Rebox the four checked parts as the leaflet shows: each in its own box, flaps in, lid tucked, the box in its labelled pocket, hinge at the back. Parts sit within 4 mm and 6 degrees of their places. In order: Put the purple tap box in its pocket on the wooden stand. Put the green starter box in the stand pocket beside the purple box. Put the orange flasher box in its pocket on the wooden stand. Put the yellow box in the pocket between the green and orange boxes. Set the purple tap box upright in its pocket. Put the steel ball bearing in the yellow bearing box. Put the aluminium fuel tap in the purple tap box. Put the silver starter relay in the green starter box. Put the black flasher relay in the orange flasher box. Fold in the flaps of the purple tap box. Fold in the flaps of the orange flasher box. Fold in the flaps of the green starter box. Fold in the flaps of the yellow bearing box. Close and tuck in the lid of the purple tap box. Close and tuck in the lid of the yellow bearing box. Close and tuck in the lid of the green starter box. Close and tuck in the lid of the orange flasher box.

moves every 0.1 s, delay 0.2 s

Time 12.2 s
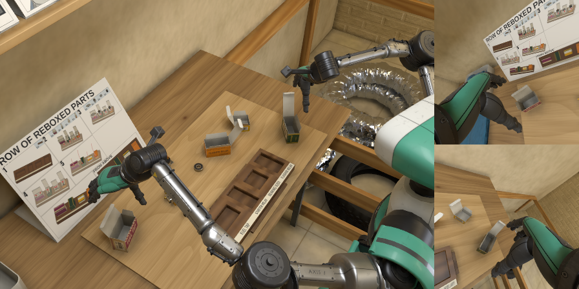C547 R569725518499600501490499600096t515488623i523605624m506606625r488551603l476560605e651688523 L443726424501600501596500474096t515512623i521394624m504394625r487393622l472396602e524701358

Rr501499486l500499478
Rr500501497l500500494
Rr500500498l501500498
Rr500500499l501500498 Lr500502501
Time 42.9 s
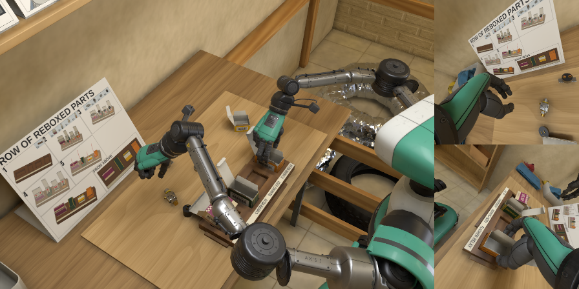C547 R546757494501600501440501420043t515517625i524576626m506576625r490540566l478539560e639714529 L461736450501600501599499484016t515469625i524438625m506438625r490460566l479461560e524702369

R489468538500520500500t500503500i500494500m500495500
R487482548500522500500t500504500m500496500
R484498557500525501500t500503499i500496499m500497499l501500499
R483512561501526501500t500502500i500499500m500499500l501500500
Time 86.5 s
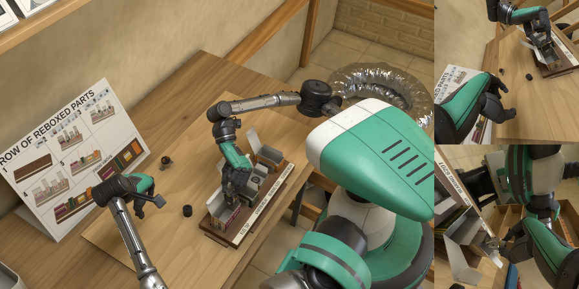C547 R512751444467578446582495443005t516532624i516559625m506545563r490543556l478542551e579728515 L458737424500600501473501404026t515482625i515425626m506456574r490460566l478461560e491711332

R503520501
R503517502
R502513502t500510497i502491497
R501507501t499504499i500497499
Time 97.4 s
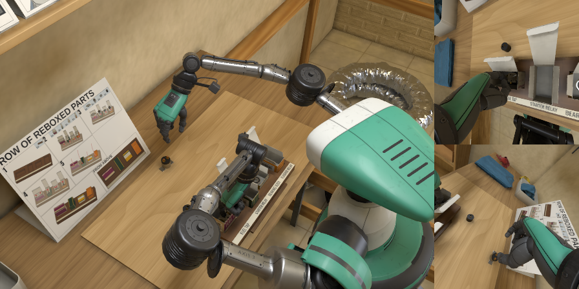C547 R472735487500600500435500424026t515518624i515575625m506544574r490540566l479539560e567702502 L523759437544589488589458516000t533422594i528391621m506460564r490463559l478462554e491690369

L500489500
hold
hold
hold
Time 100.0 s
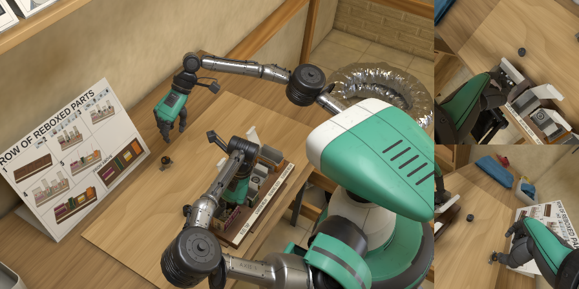C547 R472735487500600500435500424026t515518624i515575625m506544574r490540566l479539560e567703502 L519753448535580548556441558000t533422594i528391621m506460564r490463559l478462554e491690360

L500521500e498504503
L500517499
L500511499
L501505499
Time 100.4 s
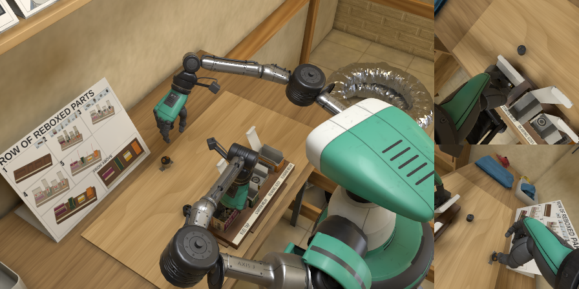C547 R472735487500600500435500424026t515518624i515575625m506544574r490540566l479539560e567703502 L519761448535580548556441558000t533422594i528391621m506460564r490463559l478462554e490692361

L503502497
L504501496
L504500496
Li500499500
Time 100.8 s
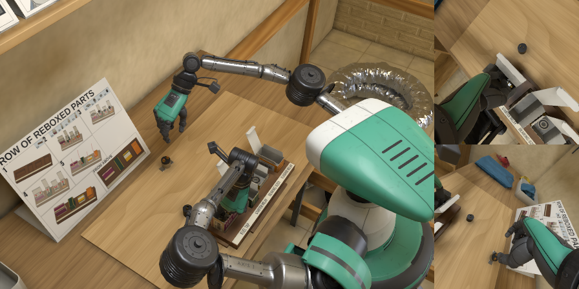C547 R472735487500600500435500424026t515518624i515575625m506544574r490540566l479539560e567703502 L520762447534580549556441558000t533422594i529391621m506460564r490463559l478462554e489692361

L501498499
L500491500
L499482501
L499474501
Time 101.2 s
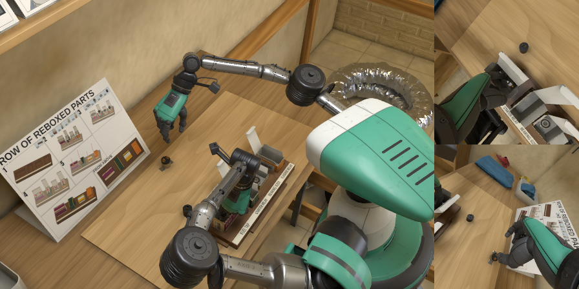C547 R472735487500600500435500424026t515518624i515575625m506544574r490540566l479539560e567703502 L520761446534580548556441558000t533422594i529390621m506460564r490463559l478462554e490692360

L501473500
L507482496
L511492493
L509499494
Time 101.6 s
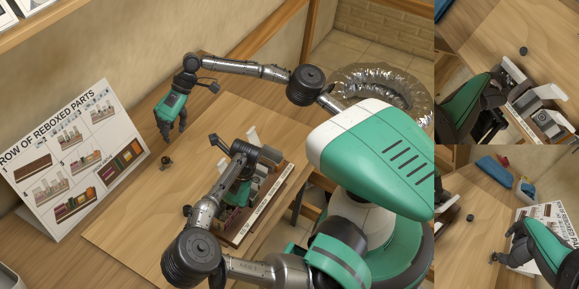C547 R472735487500600500435500424026t515518624i515575625m506544574r490540566l479539560e567703502 L521752446534580549556441558000t533422594i529390621m506460564r490463559l478462554e491689359

L504500497
hold
hold
L498498504503499496500
L496496507507499492500e498507489
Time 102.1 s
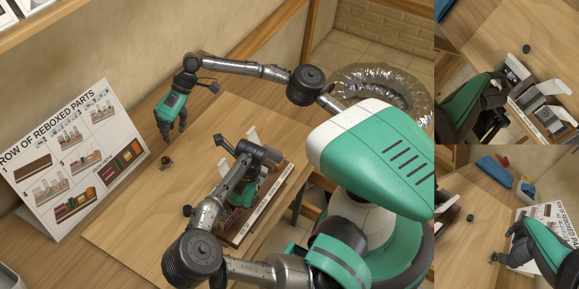C547 R472735487500600500435500424026t515518624i515575625m506544574r490540566l479539560e567703502 L523752444534580549556441558000t533422594i529390621m506460564r490463559l478462554e491689358

L494494510511498488500
L494494511513498486500
L495496510512498487500
L496497508509498491500
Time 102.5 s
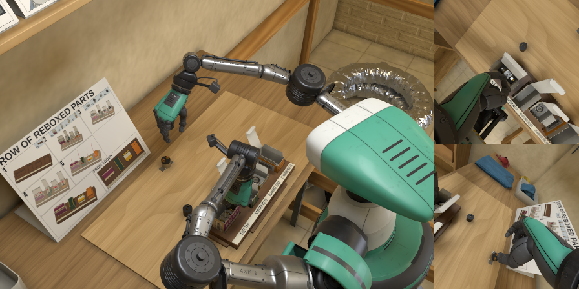C547 R472735487500600500435500424026t515518624i515575625m506544574r490540566l479539560e567703502 L522750448542570557547429552000t533422594i529390621m506460564r490463559l478462554e490693352

L498498505505499496500
hold
L500499500501500500500
hold
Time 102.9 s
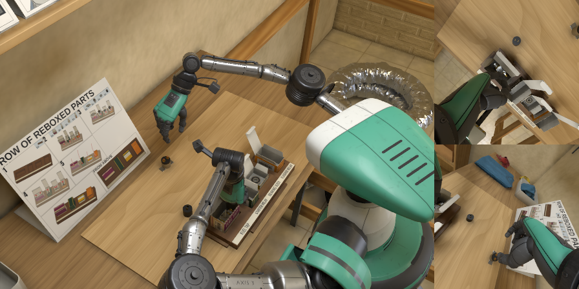C547 R472735487500600500435500424026t515518624i515575625m506544574r490540566l479539560e567703502 L521748451548559565538419545000t533422594i529390621m506460564r490463559l478462554e489697349

hold
L501508500
L501516501500500499500
L502523501
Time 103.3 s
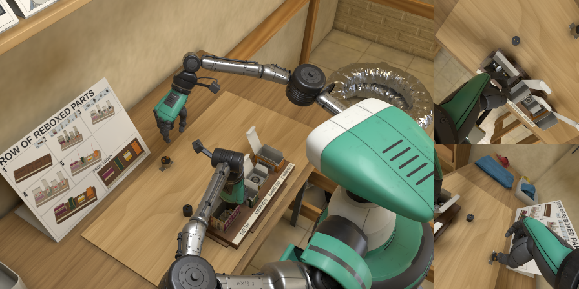C547 R472735487500600500435500424026t515518624i515575625m506544574r490540566l479539560e567703502 L520748451548558565538419545000t533422594i529390621m506460564r490463559l478462554e489697349

L501523501
L502519501
L501513500
L501507498
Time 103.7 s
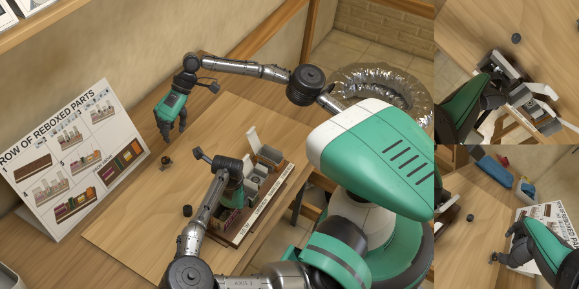C547 R472735487500600500435500424026t515518624i515575625m506544574r490540566l479539560e567703502 L521757452549558565537419545000t533422594i529390621m506460564r490463559l478462554e487701350

L500503496
L500500496
L500499498
L500492500e502493499
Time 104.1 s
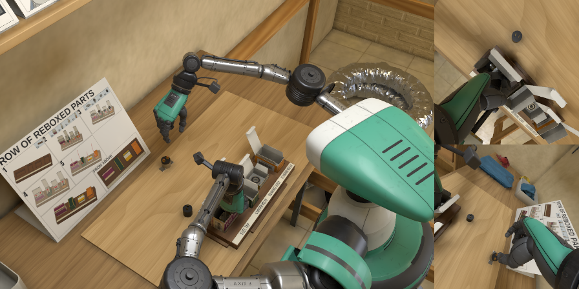C547 R472735487500600500435500424026t515518624i515575625m506544574r490540566l479539560e567703502 L521760451549558565537419545000t533422594i529391622m506460564r490463559l478462554e487702349

L500484501
L500474501
L501469500
L500470500
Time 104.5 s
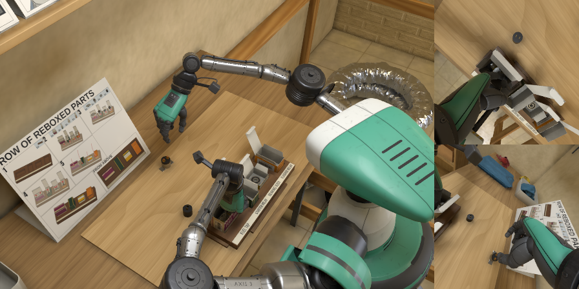C547 R472735487500600500435500424026t515518624i515575625m506544574r490540566l479539560e567703502 L521756451549558565537419545000t533422594i529390621m506460564r490463559l478462554e488699349

L500476500
L500486500
hold
hold
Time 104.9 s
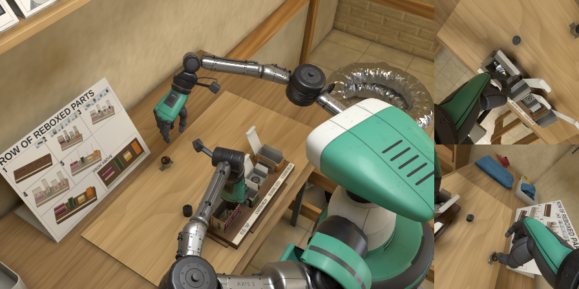C547 R472735487500600500435500424026t515518624i515575625m506544574r490540566l479539560e567703502 L521745451549558565537419545000t533422594i529390621m506460564r490463559l478462554e489696348

hold
L498490501499506502500
L496480501497513504500
L493471502494523506500
L490470502493530508500e503485523
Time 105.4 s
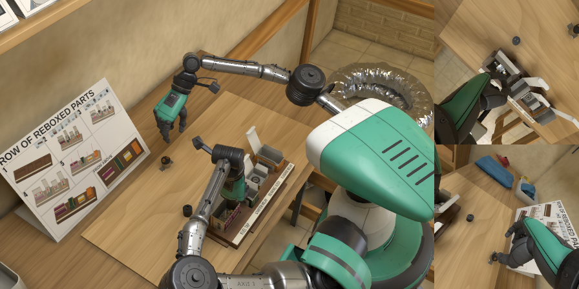C547 R472735487500600500435500424026t515518624i515575625m506544574r490540566l479539560e567703502 L521742451551559562541420543000t533422594i529390621m506460564r490463559l478462554e489695350

L486473502493534510500
L484478501494536512500
L483483501495536512500
L483487501497536513500
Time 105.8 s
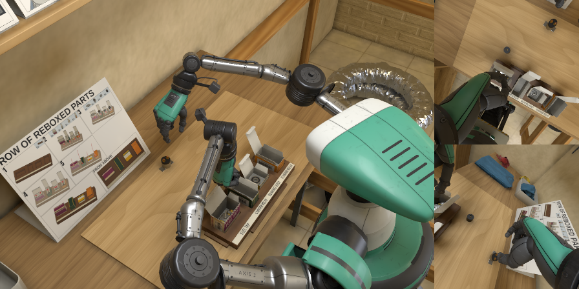C547 R472735487500600500435500424026t515518624i515575625m506544574r490540566l479539560e567703502 L516732450563571533565429529000t533422594i529390621m506460564r490463559l478462554e490690359

L483491500498536513500e502496511
R500501500 L483493499500536513500e502496506
R497508502501500501500 L482494498502536513500e501498500
R493518505502500503500 L481496498503536513500
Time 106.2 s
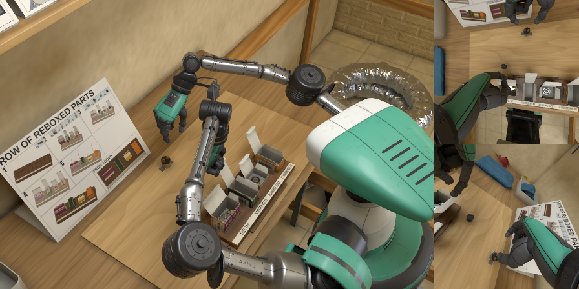C547 R472735487500600500435500424026t515518624i515575625m506544574r490540566l479539560e567703502 L509727449557582499582443494000t533422594i529390621m506460564r490463559l478462554e491689364

R489531509503500507500 L480498497505536513500
R485540512504500511500e506517511 L480500497506536512500
R484544514505500512500e506517510 L480501496508536511500
R486541512505500511500e504518508 L480502495509536510500
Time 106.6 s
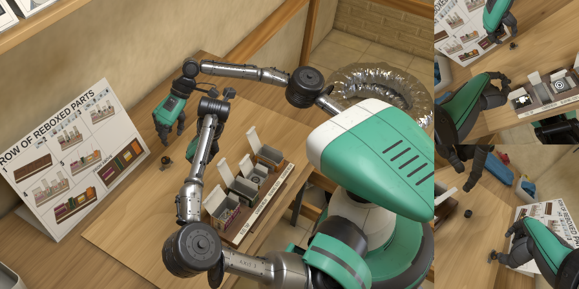C547 R469744490494600503435498424026t515518624i515575625m506544574r490540566l479539560e567708505 L501726448536591480577459451000t533422594i529390621m506460564r490463559l478462554e490691361

R490532509504500508500 L479504494510536508500
R493521505502500505500 L478505494510536507500
R496509502 L476506493511536506500
L475507493512536505500e499522474
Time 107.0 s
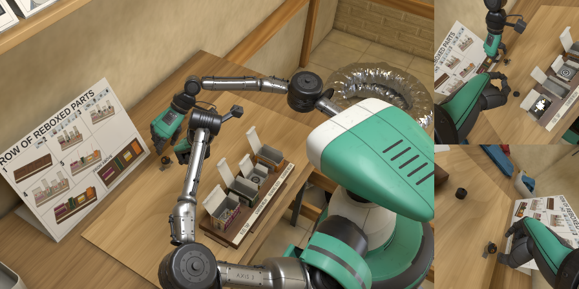C547 R463759495481598509436495424026t515518624i515575625m506544574r490540566l479539560e568714507 L491728446513597479547475415000t533422594i529390621m506460564r490463559l478462554e488698352

L474508492512536503500
L474509492512535501500
L474510493510529500500
L475510494508522500500
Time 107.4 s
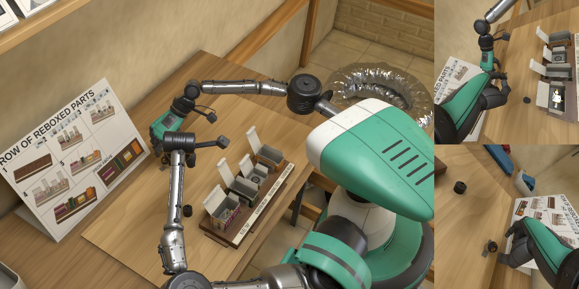C547 R462760495480598509436494424026t515518624i515575625m506544574r490540566l479539560e568715507 L481730444500600492501492400000t533422594i529390621m506460564r490463559l478462554e487707343

L478510496504513500500
L480510496
L488507497
L495503498
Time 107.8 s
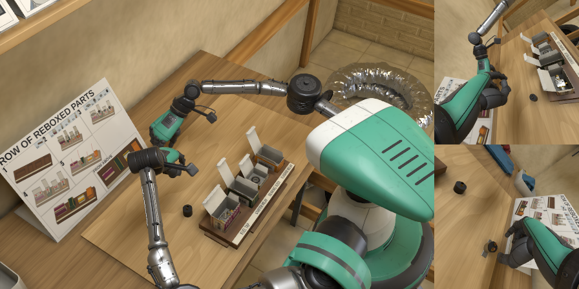C547 R462760495480598509436494424026t515518624i515575625m506544574r490540566l479539560e568715507 L471735442499600501475501403000t533422594i529390621m506460564r490463559l478462554e487712343

L500500500500500500500
hold
hold
hold
